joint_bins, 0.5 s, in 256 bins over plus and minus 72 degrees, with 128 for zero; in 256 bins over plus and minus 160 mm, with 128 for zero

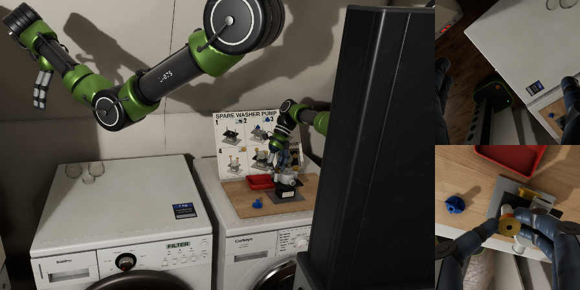R joints -11 35 49 33 -97 67, 624 -63 135, 5 -5 -100, 55 -83 7, 17, tips 0 -18 144, 12 15 145, -12 18 146. L joints 54 49 77 49 -112 114, 517 680 467, 10 2 -99, 81 -58 7, 126, tips 0 75 145, 12 -74 147, -12 -74 147. Torso joints 837. Base. Camera -576 375 772, 91 -15 -40, -15 -99 3

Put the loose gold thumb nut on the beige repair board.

120 142 101 76 114 33 5 128 128 128 128 128 128 128 128 128 128 128 128 128 128 128 255 128 128 128 128 128 128 128 128 128 128 128 128 128
